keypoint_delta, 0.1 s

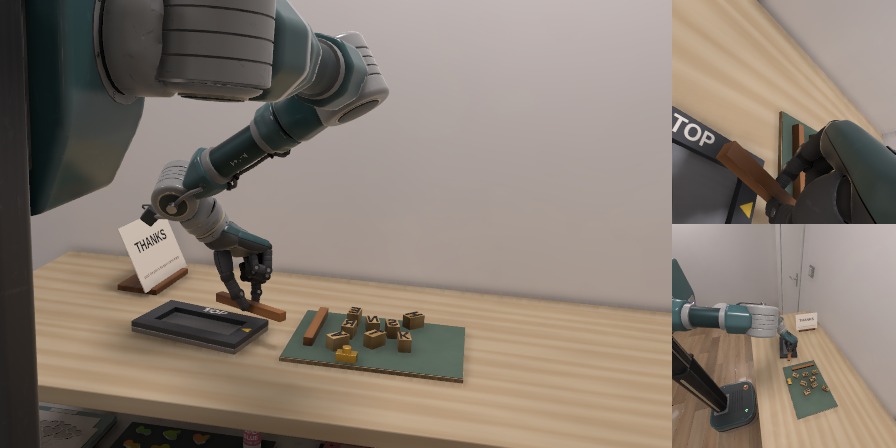R -118 448 1209, 27 94 -19, 60 -1 80, 3, tips 15 35 124, 16 60 125, 7 45 63, -10 42 56, -22 42 51. Base. Camera 1363, 1 25 97, 100 -5 0

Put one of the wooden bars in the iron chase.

R454502499509500513499500509t501513496i502489496m500499501r500500500l501500500 B500500500
